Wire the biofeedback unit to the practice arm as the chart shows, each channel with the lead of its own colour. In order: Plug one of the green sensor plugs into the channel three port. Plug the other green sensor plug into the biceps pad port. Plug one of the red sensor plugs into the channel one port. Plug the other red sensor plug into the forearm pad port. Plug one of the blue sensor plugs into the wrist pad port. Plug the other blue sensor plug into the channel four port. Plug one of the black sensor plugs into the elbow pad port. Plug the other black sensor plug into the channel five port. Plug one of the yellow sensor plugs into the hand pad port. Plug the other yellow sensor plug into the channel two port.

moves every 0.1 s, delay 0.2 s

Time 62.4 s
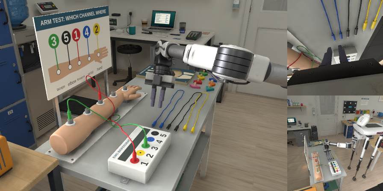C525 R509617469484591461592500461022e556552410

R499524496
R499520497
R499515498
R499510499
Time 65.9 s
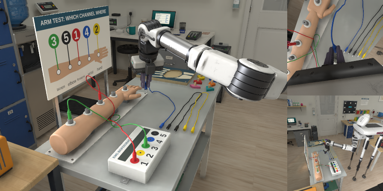C525 R497590474489595529594500534010e563554390

R480491513513486507500
R479494513512486507500
R479497514512486508500
R478499514511487509500
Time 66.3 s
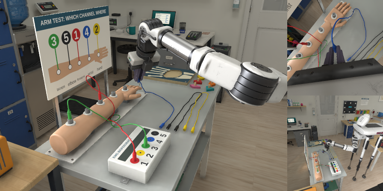C525 R489586479474587543586500552010e564557388

R478501513511486509500e499510498
R478502513511486509500
R478505513510486510500
R479506513509486511500
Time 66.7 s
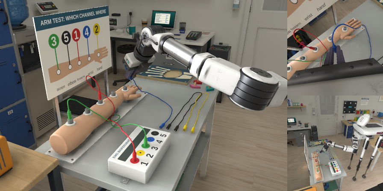C525 R480585484456575549574500567010e563560387

R479507513509486511500
R480509512509486511500
R482513511508487511500
R484515510507487512500
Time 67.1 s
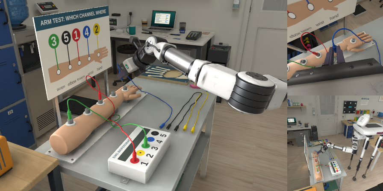C525 R471588490436560547559500581010e562563389

R487515507506488511500
R491515505504490509500
R494515503502494505500
R496515503501497502500
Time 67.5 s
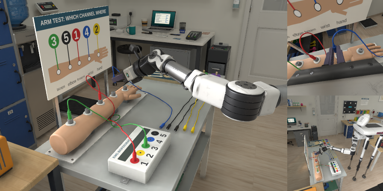C525 R465594493420545540545500589010e559573393

R498510501
hold
hold
hold
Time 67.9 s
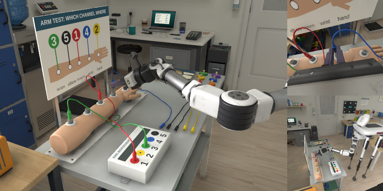C525 R464599494417542537541500591010e559577394

R500501500501500502500
R500502500501500503500
R500505500501500502500
R500507500
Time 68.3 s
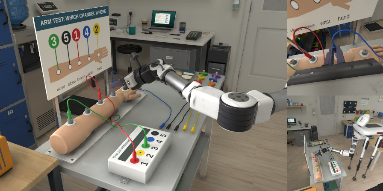C525 R464599494416540538541500591010e559579393

R500510500
R500513500
R500518499500500500500
R500522499
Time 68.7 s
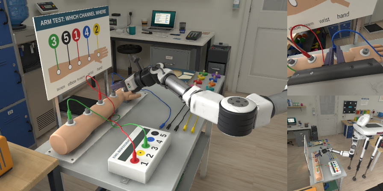C525 R464602494416538538542500591010e559582393

R500521499
hold
R499513499
R499507499
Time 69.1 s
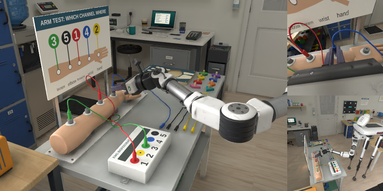C525 R464603494415534540542500591010e560586393

R499504499e498487501
R500502499e498490502
hold
R500502499
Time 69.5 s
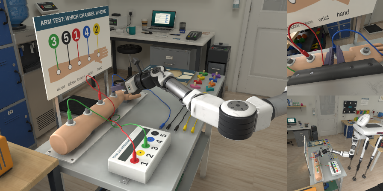C525 R464603494416538539542500591010e559583393

hold
hold
R500513499
R499523499
R499526499
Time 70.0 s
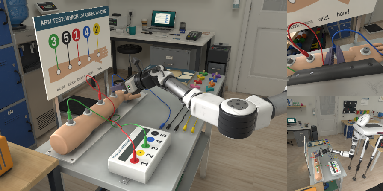C525 R464603494416537539542500591010e559583393

hold
R499512499
R499502499
R499498499
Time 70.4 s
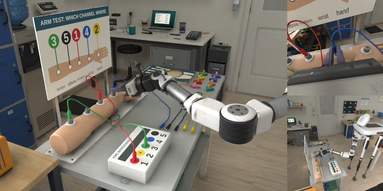C525 R464605494415535539542500591011e560587393

R499496499
Re500492499
hold
hold
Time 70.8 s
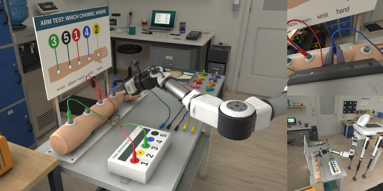C525 R464605494416539538542500591011e559583393

hold
R500495499500500501511
hold
hold
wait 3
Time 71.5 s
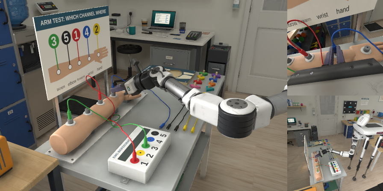C525 R464604494416539539542500591018e559582393

R501502500
R510496496500500499500
R519490491499501498500
R521488490497506495500
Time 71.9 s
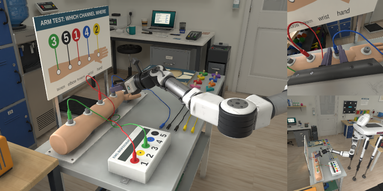C525 R464603494416539538542500591022e560582392

R517490492495511491500
R514491493494514489500
R514490494493514488500
R514489493492514488500
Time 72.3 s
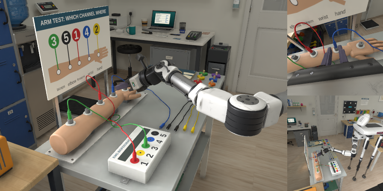C525 R472599490424548544551501586022e563570385

R514489494491514489500
R514491493491515489500
R515492493491515489500
R516494493490515490500
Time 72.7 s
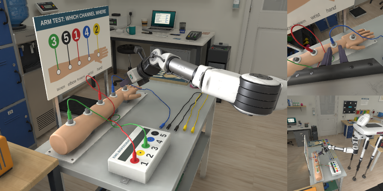C525 R478595487442564550566501575022e565558384

R517496493490515491500
R517498492489515491500
R517499491488514492500
R517500492488514493500
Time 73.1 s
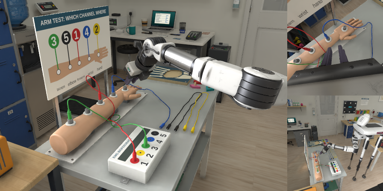C525 R484593484463578550581500559022e564557386

R516501491488514494500
R516501491487514494500
R516502492487514494500
R516502492487514495500
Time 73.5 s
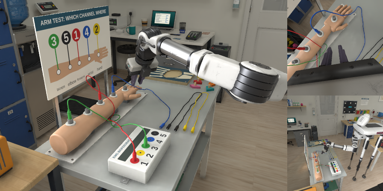C525 R491593480481589541591500542022e563554391

R515503491486515496500
R515504491486514497500
R516505492486514497500
R515505492486514498500
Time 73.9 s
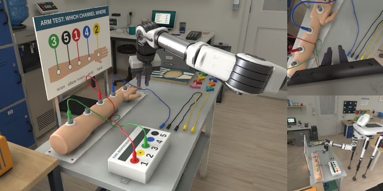C525 R497593477494596526597500522022e561550396

R515506492486514499500
R514508492486514500500
R514508492486514500500
R513508492486514500500
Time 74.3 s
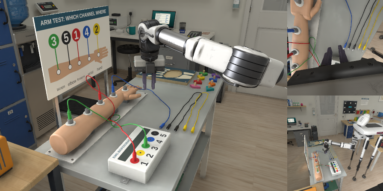C525 R504596474499600507600501503022e561546400

R514509493486514501500
R513510493486514503500
R513510493487514503500
R512510493487514503500
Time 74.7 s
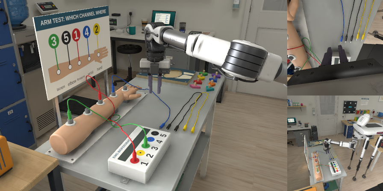C525 R509599470498599487598500482022e561543403

R511511494487514504500
R510511495488513505500
R509510496490511504500
R508509496493508503500
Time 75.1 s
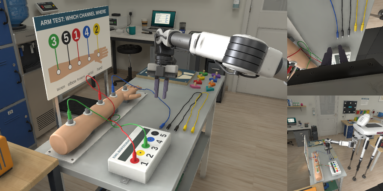C525 R514604468488595470593500463022e562541405

R508509496496505502500
R505506497498502501500
R502503499
hold
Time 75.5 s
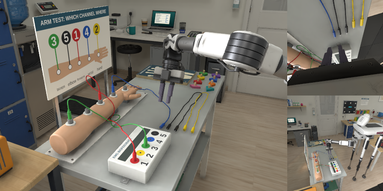C525 R518608466480591463588500453022e562540405

R500500500
R500501500500500500497
R499510499
R498521498500501500500
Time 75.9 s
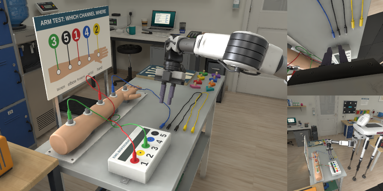C525 R518608466480591463589500454022e562540405

R497529497
R497532496500501500500
R497531496
R497528496500501500500
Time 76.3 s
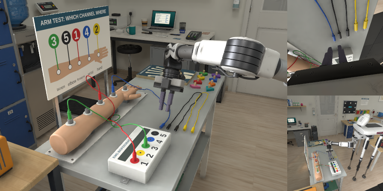C525 R517619465480591463588500453019e560545404

R498523497
R499519498
R499515498
R499511499
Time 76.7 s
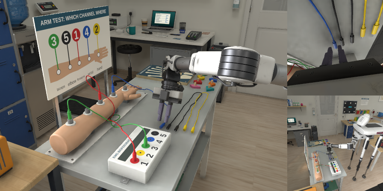C525 R516629463480591463588500452019e558550404

R499505499
R500502500
hold
hold
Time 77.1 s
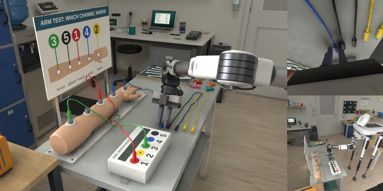C525 R515632463480591463588500452019e558551404

R500500500500500500482
hold
hold
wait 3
R500498500
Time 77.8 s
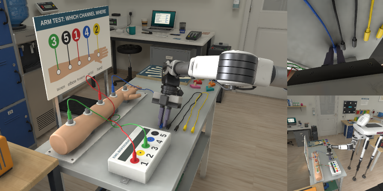C525 R515632463480591463588500452011e558551404

R500488499
R500478498502498499500
R499475497505494498500
R499479497509490496500
R499480498512487495500
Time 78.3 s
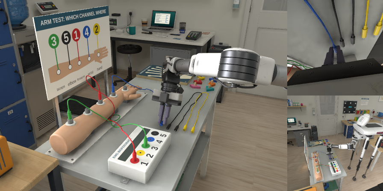C525 R515626463481591464588500453011e560548402

R499479497513485495500
R499478496513485495500
R499479496513486496500
R499479495514486497500
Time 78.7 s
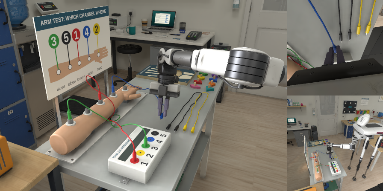C525 R515617461493597478596500471011e563548395

R499479494514485498500
R498479493514485498500
R497480493514485499500
R497480491514485500500
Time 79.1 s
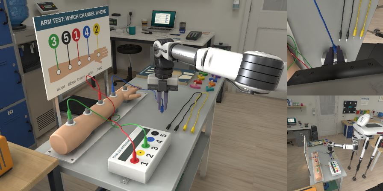C525 R515608459499600497600500491011e567548385

R497480490514485501500
R497481488513486501500
R496483487513486502500
R495485486514485503500
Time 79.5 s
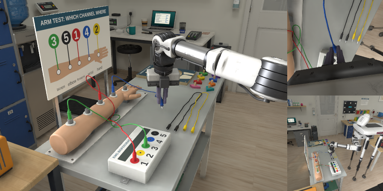C525 R513600456497599516599501513010e574550375

R494487484514485503500
R494490482513486504500
R493493481513486505500
R493496480513485506500
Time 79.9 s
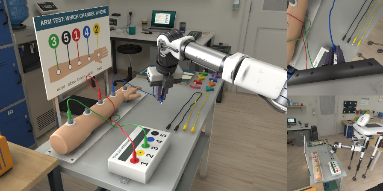C525 R511594449488593534594500533010e583553364

R493498479513485506500
R493501479512485507500
R493503480512485508500
R493505480511485509500
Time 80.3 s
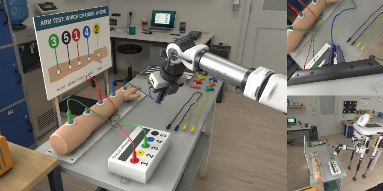C525 R509593441472584546585500552010e595560354

R493507480511486509500
R493509481510486509500
R493512482510485510500
R494515485509485510500
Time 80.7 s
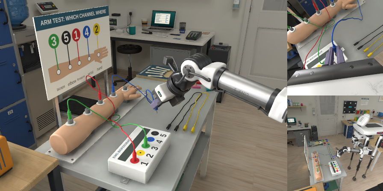C525 R506595433452572551573500569010e606568347

R495517487508485511500
R496519489507485511500
R497519491507486511500
R498517494506488510500
